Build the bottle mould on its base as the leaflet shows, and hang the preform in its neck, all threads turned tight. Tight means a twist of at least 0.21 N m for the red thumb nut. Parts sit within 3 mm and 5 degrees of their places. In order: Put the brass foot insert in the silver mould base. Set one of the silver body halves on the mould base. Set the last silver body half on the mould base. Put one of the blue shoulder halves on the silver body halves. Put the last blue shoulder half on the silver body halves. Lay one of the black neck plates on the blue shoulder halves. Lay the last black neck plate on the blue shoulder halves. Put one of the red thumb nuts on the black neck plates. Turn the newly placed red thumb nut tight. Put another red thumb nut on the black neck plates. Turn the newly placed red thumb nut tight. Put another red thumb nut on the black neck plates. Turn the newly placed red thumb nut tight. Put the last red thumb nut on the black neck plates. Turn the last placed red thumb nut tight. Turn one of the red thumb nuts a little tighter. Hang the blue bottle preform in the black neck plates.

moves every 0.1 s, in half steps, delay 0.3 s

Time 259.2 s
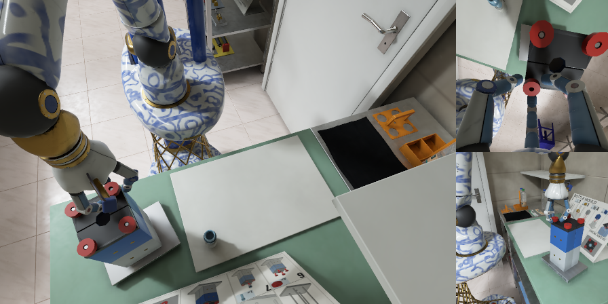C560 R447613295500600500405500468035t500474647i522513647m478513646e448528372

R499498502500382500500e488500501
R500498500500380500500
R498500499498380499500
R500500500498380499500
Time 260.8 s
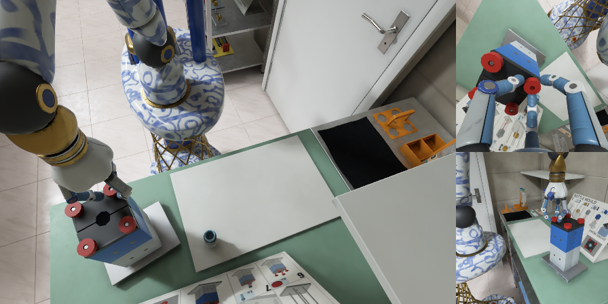C560 R447612295500600500571500570030t500478647i520512647m480512646e442528373

R502500501500570500500t500507496i491495495m510495495
R502502501500612500500t500512494i485492492m516491492e506498501
R500500500500620500500t500513493i483492490m516490491
R500500500500620500500i483493491m514490492
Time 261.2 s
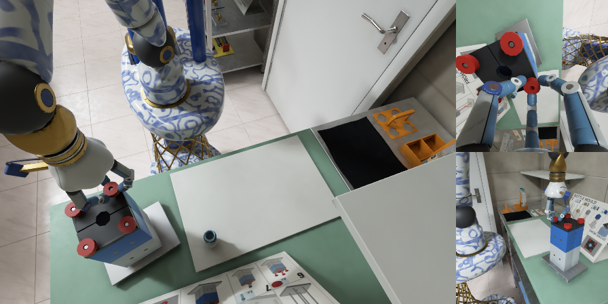C560 R447612295500600500540500592025t500480648i518510647m481511647e441528373

R500500500503618499500
R501498498503618499500i483494492
R501500498500620500500
R501500498500620500500
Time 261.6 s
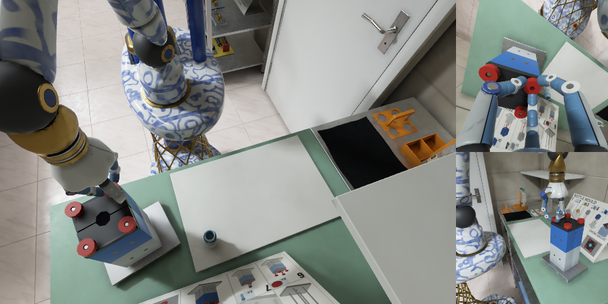C560 R447612295500600500593500537023t500482646i517508646m483511646e443528373

R501500498500620500500
R499500497500618500500
R499500497500620500500i482495492m513489493
R499500497501620498500
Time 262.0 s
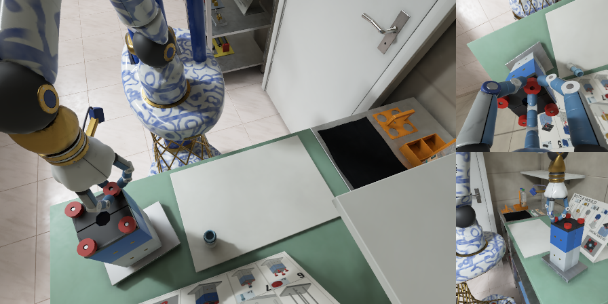C560 R447612295500600500587500451023t500482646i517509646m483511646e445528373

R497500497501620498500
R496500498500620500500e498502499
R496500498502620501500
R496500498500620500500
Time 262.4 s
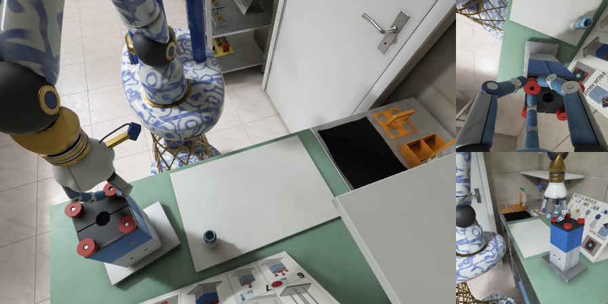C560 R447612295500600500505500400023t500481646i517509646m482510646e447527373

R496500498500620500500
R496500500500620500500
R496500500500620500500
R497500501500618500500
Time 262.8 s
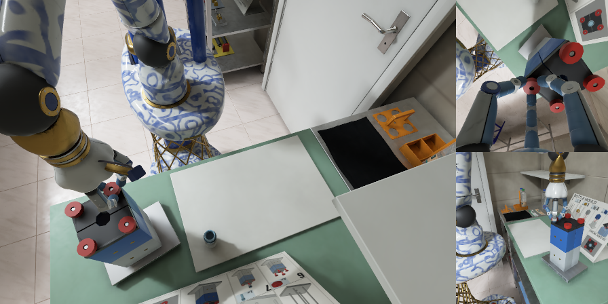C560 R447612295500600500425500434023t500481646i516509646m482509646e447528372

R497500501500618500500
R497500501500620500500
R499500502500620500500t500510496i488496494m511493495
R499500502500618500500t500503499i496499499m504498499
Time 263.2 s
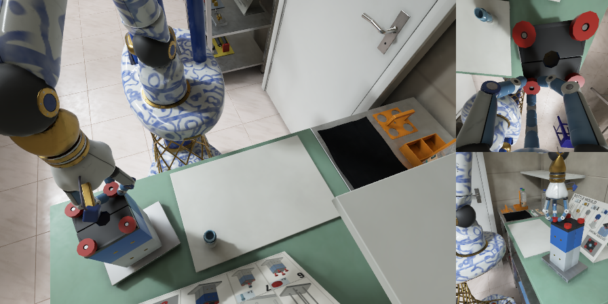C560 R447613295500600500401500517023t500481646i516509646m482509646e449528372

R499500502500610500500t500499500i501500500m500501500
R499500502500570500500t500499500i501501500m499500500
R500500500500526500500t500498500i501501500m498500500
Rt500498500i501502500m498501500
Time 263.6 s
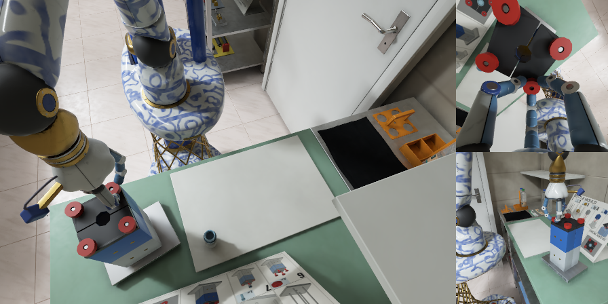C560 R447612295500600500451500587024t500480646i517509646m481510646e450527372

Rt500497500i502503500m496501500
Ri502503500
Rm499500500
R500500500500492500500t500498500i502501500m501501500
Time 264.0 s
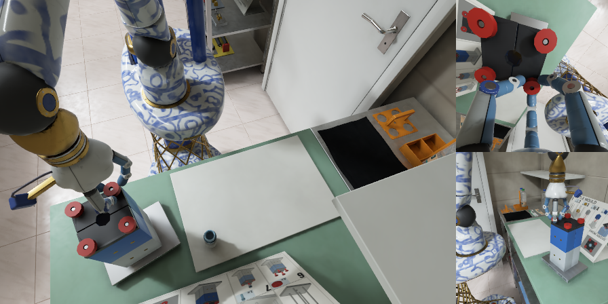C560 R447612295500600500470500596029t500478647i519510647m479511646e451527372

R500500500500450500500i502501500m501501500
R500500500500406500500
R500500500500386500500e487500499
R499500502500380500500
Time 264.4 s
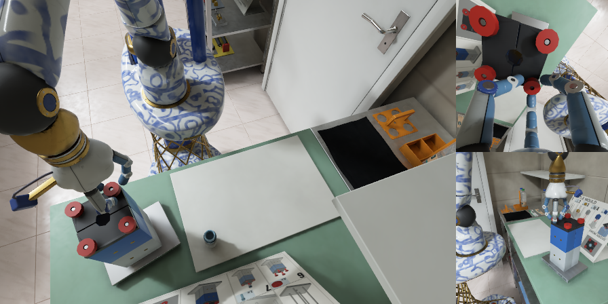C560 R447613295500600500463500593034t500475647i521512647m478512646e451527372

R499498502500380500500
R500498500500380500500
R500500500500382500500
R498500499500380500500
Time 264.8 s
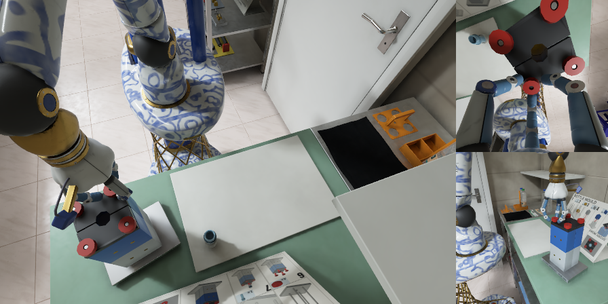C560 R447613295500600500406500534035t500474647i522513647m478512646e449527372

R500500500498380499500
R500500500498382499500
R500498500500380500500
R500500500500380500500
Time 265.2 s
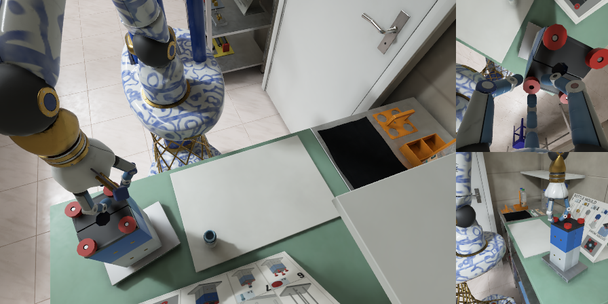C560 R447613295500600500415500448035t500474647i522513647m478512646e448528372

R500500500500382500500
R500500500500382500500
R500500500500380500500
R500500500499382502500e487500501
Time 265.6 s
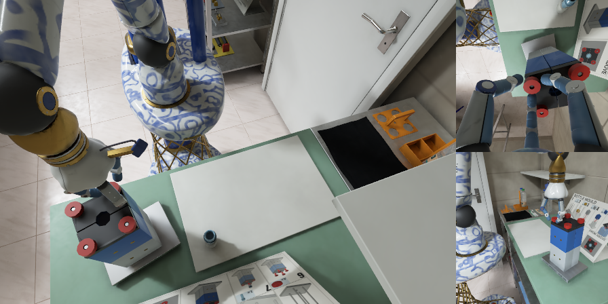C560 R447613295500600500488500401035t500474647i522513647m478512646e447528373

R500498500499380502500
R500498500500380500500
R500500500500382500500
R500500500498380499500
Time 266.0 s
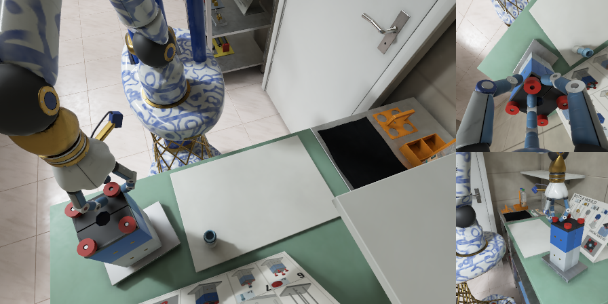C560 R447613295500600500570500428035t500474647i522513647m478513646e445528373

R500500500498380499500
R500500500500382500500t500503500i498498500m502499500
R500500500499382502500t500505500i496497500m504498500
R500498500497382501500t500505500
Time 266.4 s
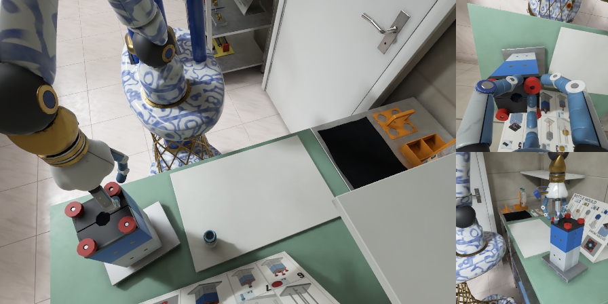C560 R447613295500600500599500510035t500474647i522513647m478513646e443528373

R501498503498380499500t500505500i495498500m504498500
R499500502500396500500t500505500i498499500m499500500
R498500499500480500500t500502499i497498499m502499499
R500500500500570500500t500507497i492495496m509496496
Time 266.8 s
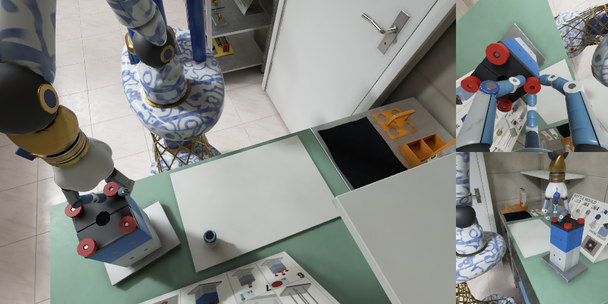C560 R447612295500600500555500584028t500479647i519511647m481511647e442528373

R502500501500612500500t500511494i486492492m516491492
R502500501502620501500t500512494i483492491m516489491e504500500
R500500500503620499500m515490492
R501500498501618498500i483494492
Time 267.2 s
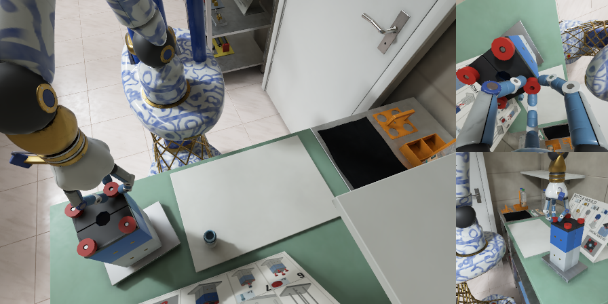C560 R447613295500600500558500581024t500481647i518509646m482511646e441528373

R501500498500618500500m514489492
R501500498502620501500i483495492
R501500498502620501500
R499500497500620500500
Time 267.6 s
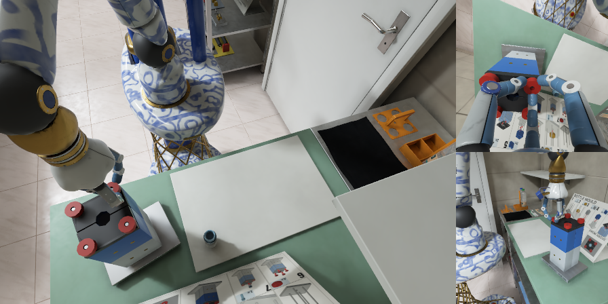C560 R447613295500600500600500506023t500482646i518508646m483511646e443528373

R499500497500620500500
R499500497500620500500
R499500497500620500500
R496500498500620500500
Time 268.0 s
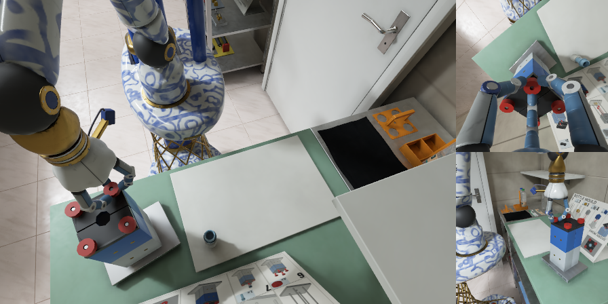C560 R447613295500600500567500425023t500482646i517509646m483511646e445528373

R496500498501620498500i483496492
R496500498500620500500
R496500498500620500500e498500499
R496500498500620500500
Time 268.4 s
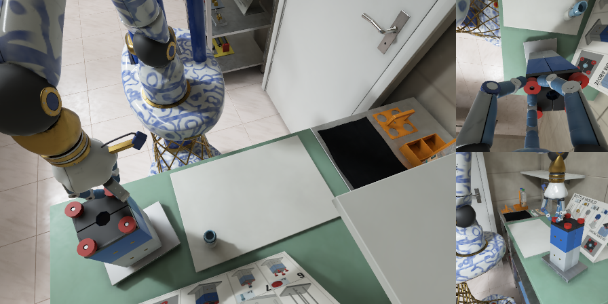C560 R447613295500600500483500401023t500481646i517509646m483510646e447527372

R496500500500620500500
R497500501500620500500
R497500501500618500500
R497500501500618500500
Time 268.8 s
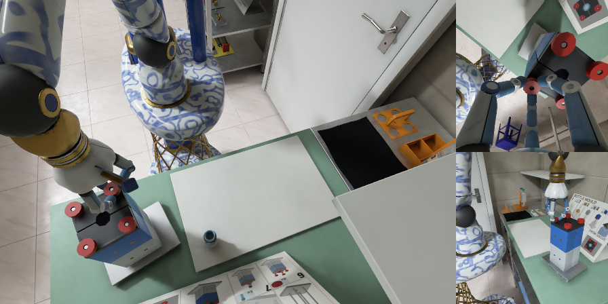C560 R447613295500600500418500442023t500481646i517509646m482510646e447527372

R497500501500620500500
R499500502500620500500t500509496i488496495m511492495
R499500502500620500500t500503499i496499499m504497499
R499500502500612500500t500499500i501500500m500501500
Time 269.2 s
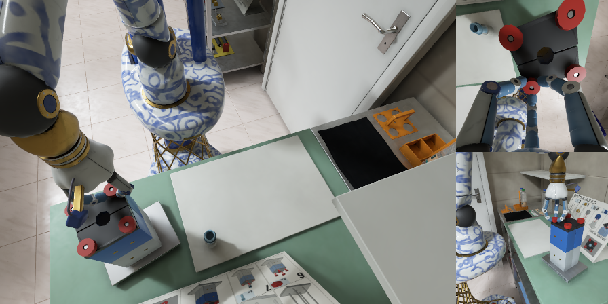C560 R447613295500600500404500528023t500481646i517509646m482510646e449527372

R499500502502570501500t500499500i501501500m499501500
R500500500502524501500t500498500i501502500m498501500
R500500500500504500500t500498500i501502500m498501500
Rt500497500i502502500m497501500
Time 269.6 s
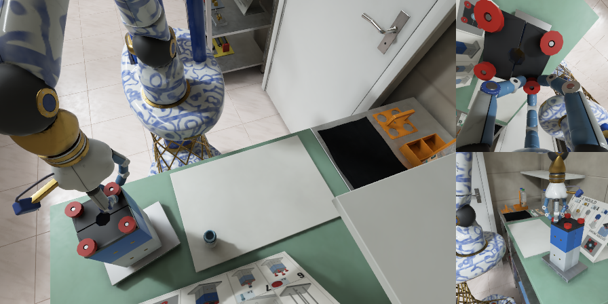C560 R447613295500600500466500594026t500480646i518509646m481511646e450527372

R500500500
R500500500500492500500t500498500i502502500m499500500
R500500500500450500500t500498500
R500500500500404500500i501501500
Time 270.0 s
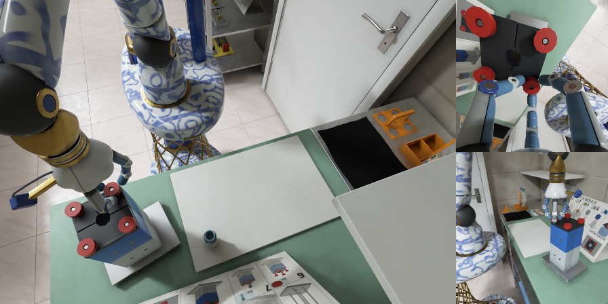C560 R447613295500600500471500596031t500477646i520511646m479512646e451527372

R500500500500384500500i501501500m499501500
R500498500498382499500e488500501
R500498500498382499500
R498500499500382500500
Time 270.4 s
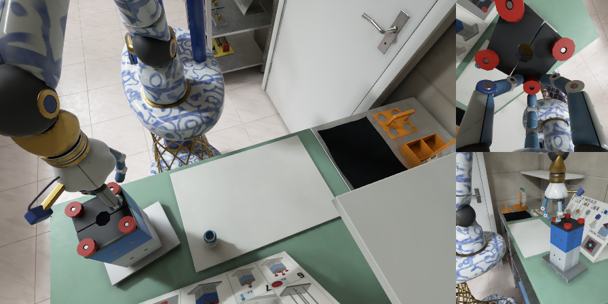C560 R447613295500600500430500571034t500475646i522512646m478512646e450527372

R500500500500380500500
R500500500500382500500
R500500500498380499500
R500500500498380499500
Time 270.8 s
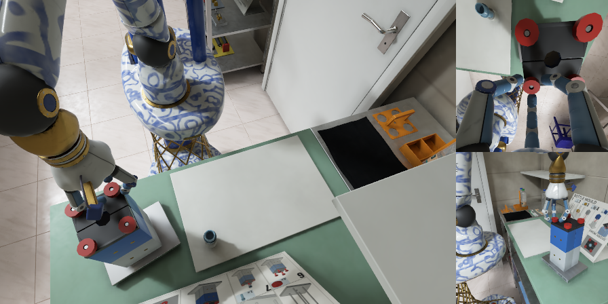C560 R447613295500600500400500490035t500475646i522513646m477513646e448527372

R500498500500380500500
R500498500499380502500
R500500500500382500500
R500500500500382500500
